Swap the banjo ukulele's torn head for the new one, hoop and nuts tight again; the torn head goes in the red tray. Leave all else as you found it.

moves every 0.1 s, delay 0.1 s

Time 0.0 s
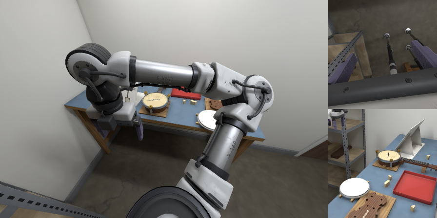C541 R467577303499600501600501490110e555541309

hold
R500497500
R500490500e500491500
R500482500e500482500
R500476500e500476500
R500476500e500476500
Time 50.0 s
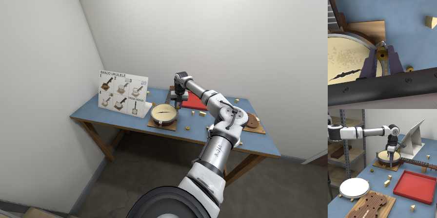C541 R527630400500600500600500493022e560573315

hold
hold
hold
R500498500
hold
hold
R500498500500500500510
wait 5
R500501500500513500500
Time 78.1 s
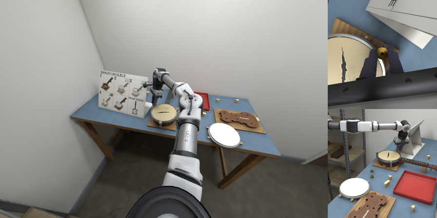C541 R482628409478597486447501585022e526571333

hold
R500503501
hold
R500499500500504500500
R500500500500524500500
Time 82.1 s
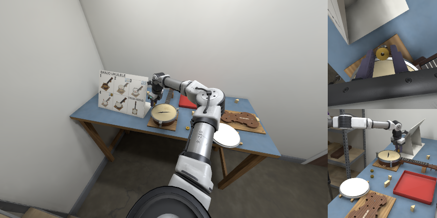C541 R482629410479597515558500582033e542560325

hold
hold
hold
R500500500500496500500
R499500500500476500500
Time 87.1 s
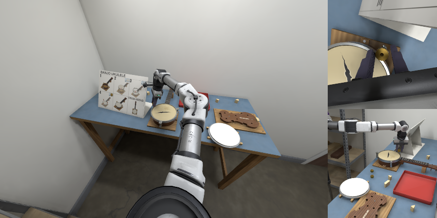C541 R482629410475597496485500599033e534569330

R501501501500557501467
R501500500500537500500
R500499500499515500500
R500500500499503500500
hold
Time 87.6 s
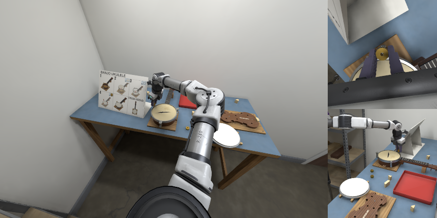C541 R482629410479597515557499582023e542560325

hold
R500500500500496501500
R499500499500476500500
R499500499500454500500
R499499499500441500500
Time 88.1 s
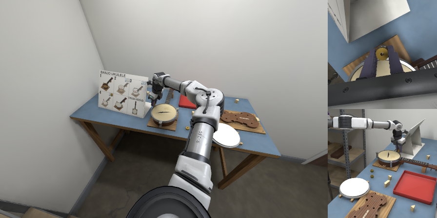C541 R482629410478597513547499588022e541562325

R499499499500439500500
R500499500500439500500
R500499500500443500510
R500499500501463500500
R500499501501485500500
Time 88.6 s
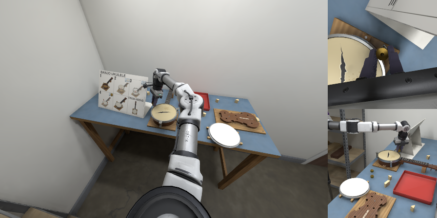C541 R482629409478597486447500585022e526571332

hold
hold
R500500500
R500500500500504500500
R500500500500524500500
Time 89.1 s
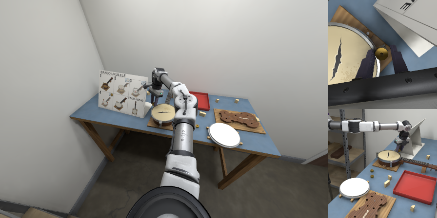C541 R482629409480597484436500577032e524571333

R500500501500546500500
R500500500500559501500
R500500500500561501500
R500500500499561501500
R500500501499557501468
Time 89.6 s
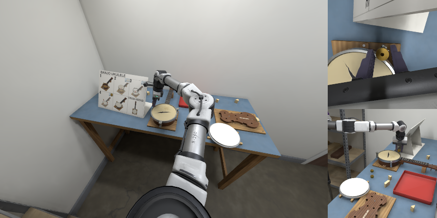C541 R482629410475597503507499600032e538567328

R501500500500537501500
R500500500500515500500
hold
hold
hold
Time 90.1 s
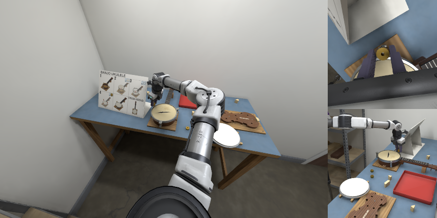C541 R482629410479597516558499582024e542560325

R500500500500496500500
R499500499500476500500
R499500499500454500500
R499500499500442500500
R499499499500439500500
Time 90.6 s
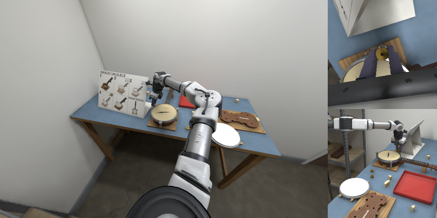C541 R482629410475597508529500596023e540564326

R500499500500438500500
R500499500501442500510
R500499500501463500500
hold
hold
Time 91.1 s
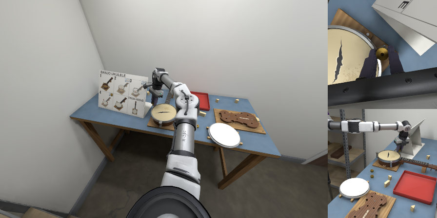C541 R483629409480597484438500578023e524571333

R500499501500500500500
hold
R500500500500504500500
R499501500500524500500
R500500501500546500500
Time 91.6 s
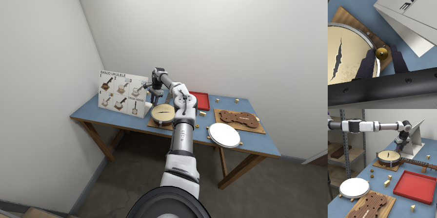C541 R482629409480597484438500578033e524571333

R500500501500559500500
R500500500500561500500
R500500500500561501500
R501500500500557501467
R501500500500537501500
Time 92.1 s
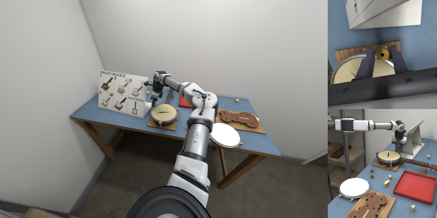C541 R482629410476597508528499596033e540564327

R500500500499515500500
R500501501499503500500
hold
hold
R500500499500496500500
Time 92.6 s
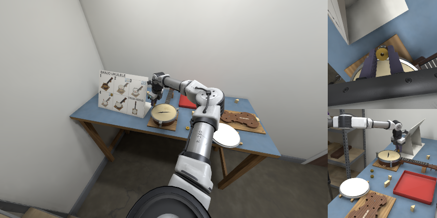C541 R482629410479597515558500582022e542560325

R499500499500476500500
R499500499500453500500
R499500499500441500500
R499499499500439500500
R500499500500439500500
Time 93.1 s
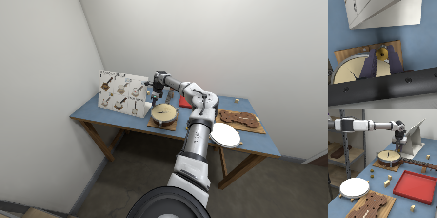C541 R482629410475597502507500600022e538567328

R500499500501443500510
R500499500501463500500
R500499501500485500500
R500500500500497500500
R500500501500504500500
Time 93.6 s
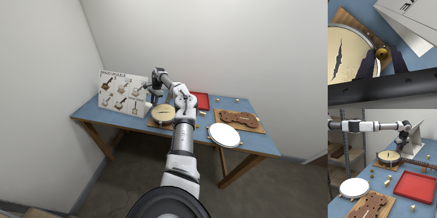C541 R482629409480597483436500577032e523571333

R499500501501524500500
R500500501500546500500
R501500500500559500500
R500500500500561501500
R500500500500561501500
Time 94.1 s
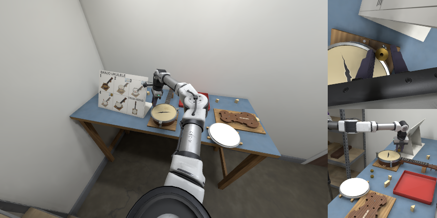C541 R482629410475597496485500599032e534569330

R500500500499557501468
R501500500499537501500e508486493
R500500500500515500500
R501500501500503500500
hold
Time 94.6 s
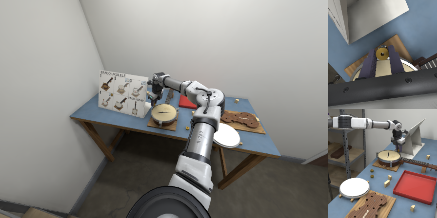C541 R482629410479596515557500582023e542561325

hold
R499500500500496500500
R499500500500476500500
R499500499500454499500
R499499499500442500500
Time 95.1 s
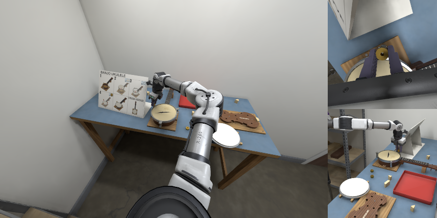C541 R482629410476597510539500592022e542562325

R499499499500439500500
R499499500501438500500
R499499500501442500500
R499499500501463501500
hold
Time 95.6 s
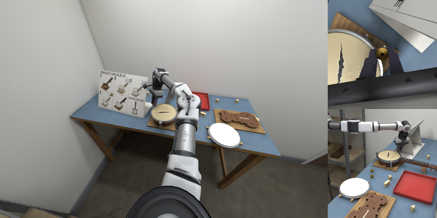C541 R482629409480597484441501580022e526571332

R499499501501497500500
hold
R499499501500500500500
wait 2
R499499501500500500510
hold
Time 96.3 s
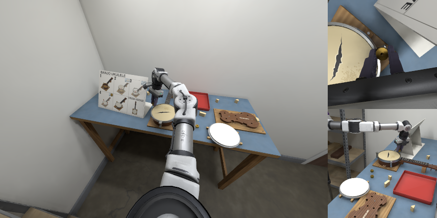C541 R482629409481597483436500577022e523572333

hold
R500500500500501500500
R500500500500505500500
R500500500500524500500
R500500501500546500500
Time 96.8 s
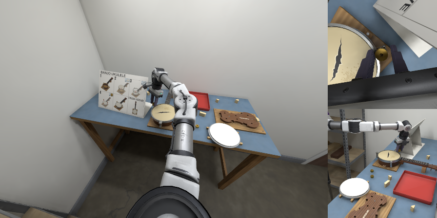C541 R482629409480597484438500578032e524572333

R501500500500558501500
R500500500500561501500
R500500500500561501500
R500500500499557501468
R501500500499537501500
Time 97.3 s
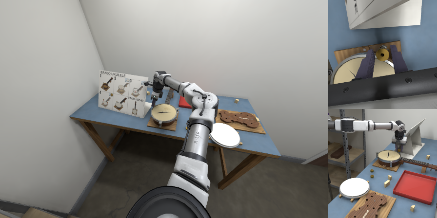C541 R482629410476597508528499596032e540565327

R501500500500515500500
R501501501500503500500
hold
hold
R500501499500496500500
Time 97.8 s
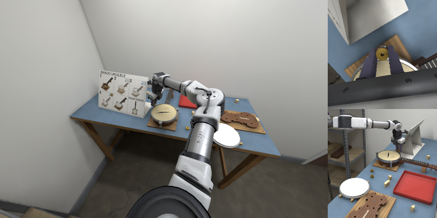C541 R482629410479596516558500582023e542561325

R499500499500476499500
R499500499500453499500
R499500499500441500500
R499500499500439500500
R500500500500439500500
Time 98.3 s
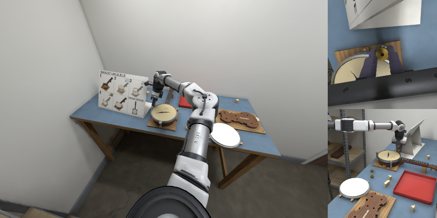C541 R482629410475597502508500600023e538567328

R500499500500442500510
R500499500501463500500
R500499501501485500500
hold
R500500501500504500500
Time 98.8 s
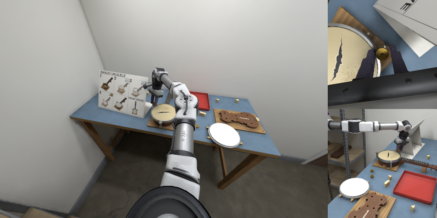C541 R482629409480597484436500577033e524572333

R499501501500524500500
R500500501500546500500
R500500500500559500500
R500500500500561501500
R500500500500561501500
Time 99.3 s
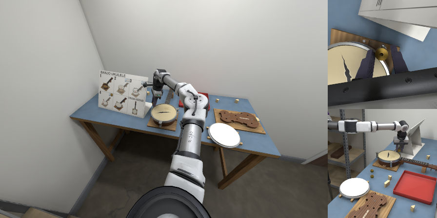C541 R482629410475597497485500599033e534569330

R501500500499557501467
R501500500499537501500
R500500500500515501500
R500500501500503500500
hold
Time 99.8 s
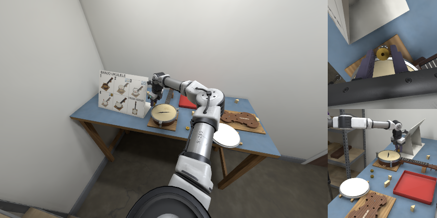C541 R482629410478596515557500582030e542561325

hold
R499500499500496500500
R499500499500476500500
R499499499500453499500
R499499499500441500500
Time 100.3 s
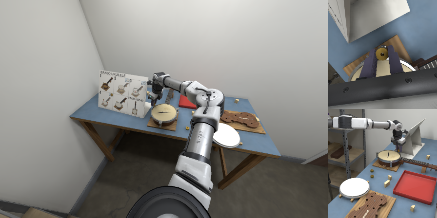C541 R482629410477597513547500588022e542562325

R499499499500439500500
R499499500501439500500
R499499500501443500510
R499499500501463500500
R499499501500485500500
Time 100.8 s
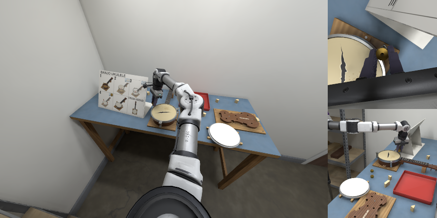C541 R482629409478597486447500585022e527571332

R499499501
hold
R499499501501500501500
hold
R500500500500500500500
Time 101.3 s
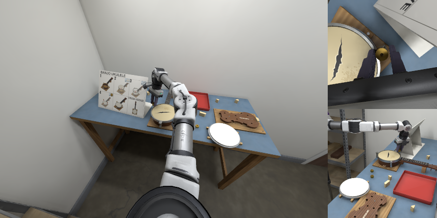C541 R482629409480597484436500577032e523572333

R500500500500504499500
R500500500500524500500
R501500501500546500500
R501500501500559500500
R500500500500561501500
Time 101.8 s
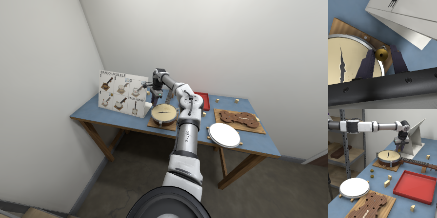C541 R482629410476597491464500593032e531570331

R500500500500561501500
R500500500499557501468
R500500500499537501500
R500500500500515501500
R501500501500503500500
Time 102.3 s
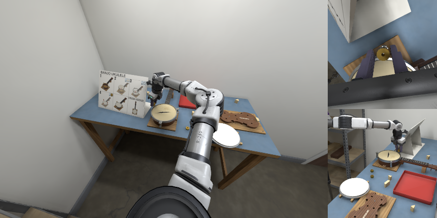C541 R482629410479597515555500583032e542561325

hold
hold
R500500499500496500500
R499500499500476500500
R499500499500453499500
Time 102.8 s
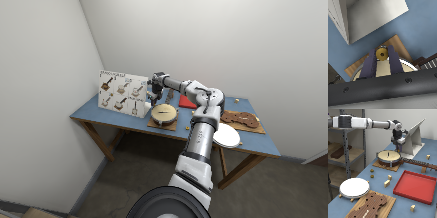C541 R482629410478596515556500583023e542561325

R499499499500441500500
R499499499500439500500
R499499500501439500500
R500499500501443500510
R500499500501463500500
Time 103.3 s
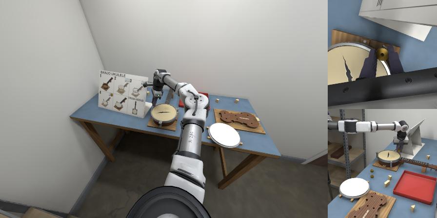C541 R482629409476597491465500594023e531570331

R499499501501485500500
hold
hold
hold
R501500500500504500500
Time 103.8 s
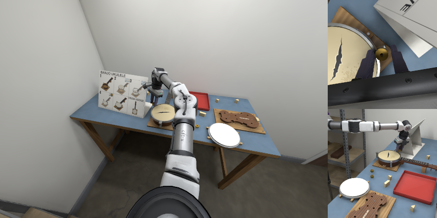C541 R482629409480597484436500577033e523572333

R501500500500524500500
R500500501500546500500
R500500501500559500500
R500500500500561501500
R500501500500561501500
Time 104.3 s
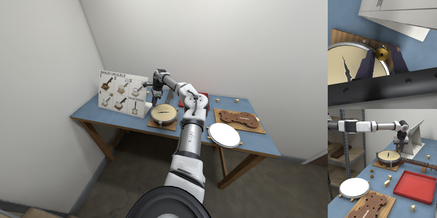C541 R482629410475597497485500599033e534569330

R500500500499557501467
R500500500499537501500
R500500500500515501500
R501501501500503500500
hold
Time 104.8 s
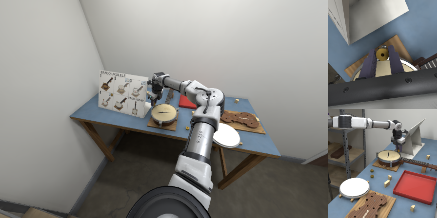C541 R482629410479596516558499582023e542560325

hold
R500500499499496500500
R499500499500475500500
R499500499500453500500
R499500499500441500500
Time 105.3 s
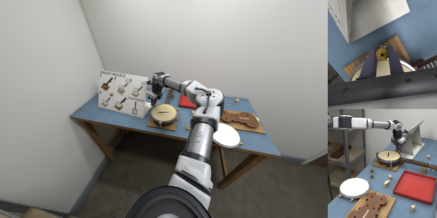C541 R482629410477597513547499588022e542562325

R499500499500439500500
R500499499500439499500
R500499500501443500500
R500499500501463500500
R500499501501485500500
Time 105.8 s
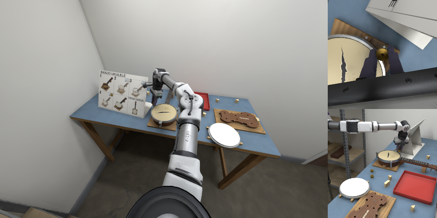C541 R482629409478597486447500585022e527571332

hold
hold
R500499501500500500510
hold
hold
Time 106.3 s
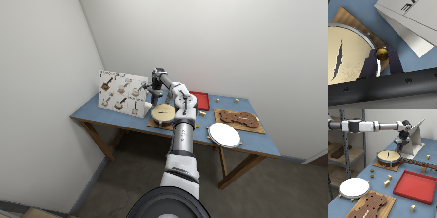C541 R482629409480597483436501577022e523572333

hold
hold
R499500501
R499500501501504500500
R499501500500524500500
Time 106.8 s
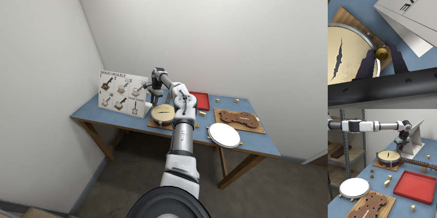C541 R482629409480597483436500577032e523572333

R500500500500546500500
R501500500500558501500
R501500500500561501500
R500500501499562501500
R500500501499557501468
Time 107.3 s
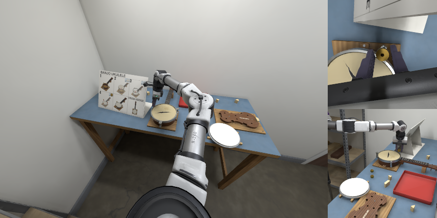C541 R482629410475597502506499600032e538567328

R501500500500537500500e509488493
R501500500500515500500
hold
hold
hold
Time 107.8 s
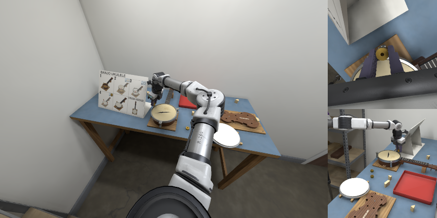C541 R482629410479597515558499582023e542562325

R499500499500496500500
R499500499500476500500
R498500499500454500500
R498500499500441500500
R499500499500438500500
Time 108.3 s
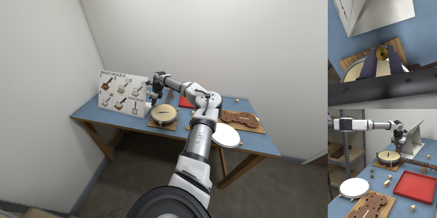C541 R482629410476597508529500596023e541565326

R499499500500438500500
R499499500501443500510
R499499500501463500500
hold
R500500500500497500500
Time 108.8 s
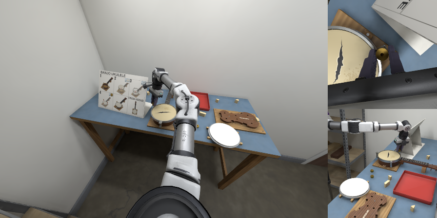C541 R482629409480597484438500579031e524572333

R501501501500504500500
R500501501500524500500
R500500501500546500500
R501499500500558501500
R500499500500561501500
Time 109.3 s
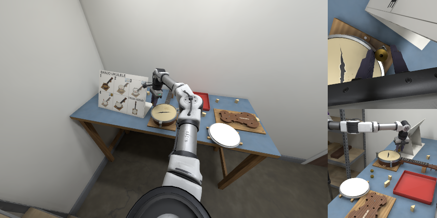C541 R482629410477597491464500593033e530571331

R500500500500561500500
R500500501500557500467
R501500500500537501500
R500500500500515501500
hold
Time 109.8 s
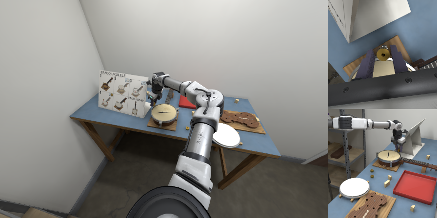C541 R482629410479597515555499583030e542562325

R499501499499500500500
hold
R499501499499496500500
R499500499499476500500
R498500499499453500500
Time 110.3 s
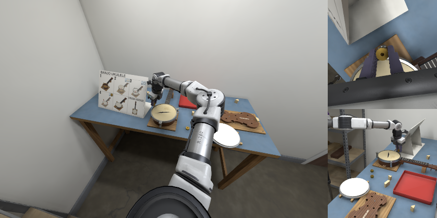C541 R482629410479597515556499583023e542562325

R498500499500441500500
R499500499500439500500
R499500500500439500500
R499500500501442501510
R499500500501462501500
